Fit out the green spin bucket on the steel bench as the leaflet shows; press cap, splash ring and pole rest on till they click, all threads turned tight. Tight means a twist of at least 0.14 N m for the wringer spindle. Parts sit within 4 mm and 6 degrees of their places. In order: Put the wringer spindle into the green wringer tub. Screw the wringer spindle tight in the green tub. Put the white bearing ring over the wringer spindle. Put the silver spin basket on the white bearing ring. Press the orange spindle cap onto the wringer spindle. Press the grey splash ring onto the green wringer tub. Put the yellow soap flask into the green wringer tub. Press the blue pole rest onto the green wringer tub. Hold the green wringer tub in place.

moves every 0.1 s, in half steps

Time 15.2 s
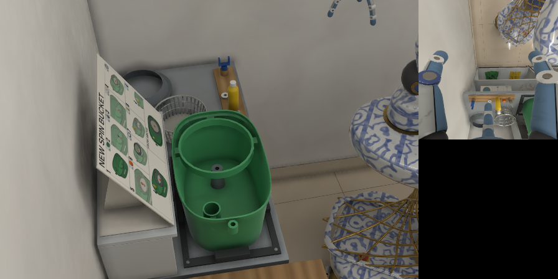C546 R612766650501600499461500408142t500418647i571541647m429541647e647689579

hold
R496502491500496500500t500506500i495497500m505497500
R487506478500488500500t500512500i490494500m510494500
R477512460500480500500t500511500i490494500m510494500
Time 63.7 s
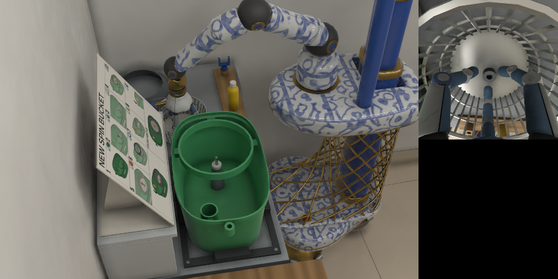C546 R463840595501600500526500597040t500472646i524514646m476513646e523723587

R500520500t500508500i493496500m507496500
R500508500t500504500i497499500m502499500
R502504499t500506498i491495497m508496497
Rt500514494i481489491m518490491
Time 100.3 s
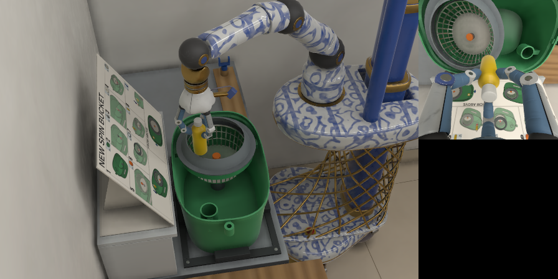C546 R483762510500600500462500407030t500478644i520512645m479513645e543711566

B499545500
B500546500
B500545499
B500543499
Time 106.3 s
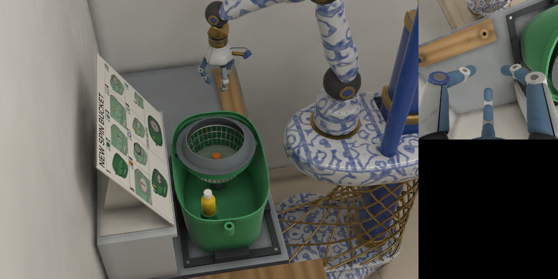C546 R497791596500600499435499424050t500467646i529517646m472516646e566692570

R505528604503508500500
R506528601503508500500
R507530603500508500500
R508530605500508500500
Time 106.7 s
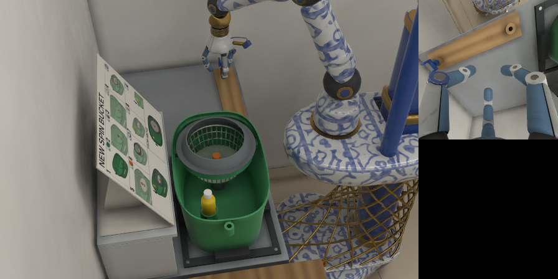C546 R499797619500600498430499428050t500467646i529517646m472516646e556696574

R508530605503508500500
R507530603503508500500
R507532603503508500500
R507534603503508500500
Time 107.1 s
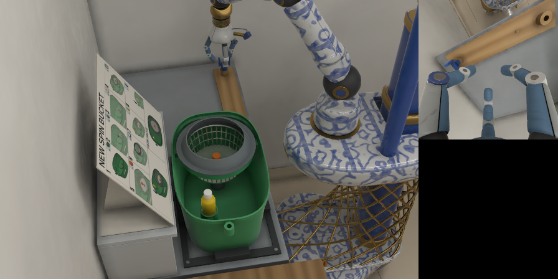C546 R500804642500600499426499433050t500467646i529517646m472516646e546702584

R506532601503508500500
R505534597502508499500e462548557
R504536593500508500500e464550557
R503534574501506502500
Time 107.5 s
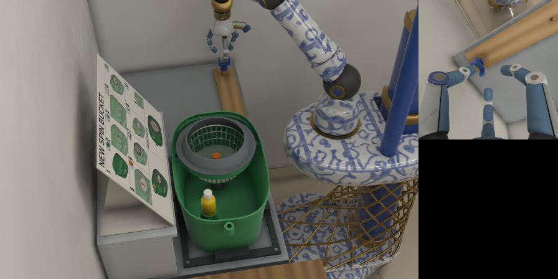C546 R501812663501600499422500437050t500467646i529517646m472516646e537713598

R504530551503504500500
R503518525
R499508508501502502500
hold
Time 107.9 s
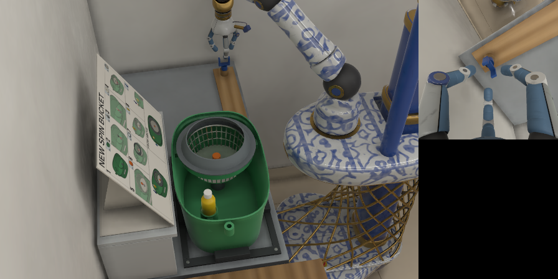C546 R502816668500600499421500439050t500467646i529517646m472516646e535718603

R499498498
hold
hold
R499520498
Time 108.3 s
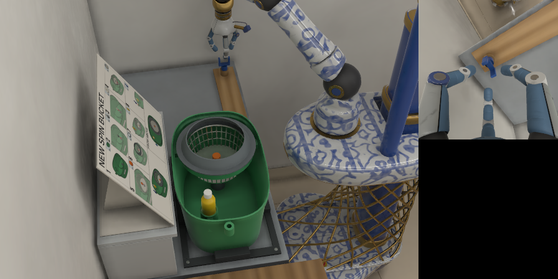C546 R502816668500600500421500439050t500467646i529517646m472516646e535717603

R500544497500498500500
R500560497
R499564498
R499556498
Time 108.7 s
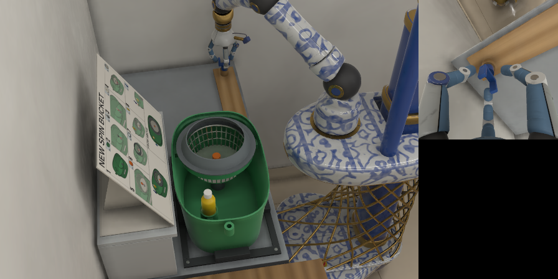C546 R502829667500600499422500438050t500467646i529517646m472516646e533722606

R500542500t500502500i498499500m502499500
R502524499t500508500i493496500m507496500
R500510500t500512500i490494500m510494500
R500504500t500512500i490494500m510494500
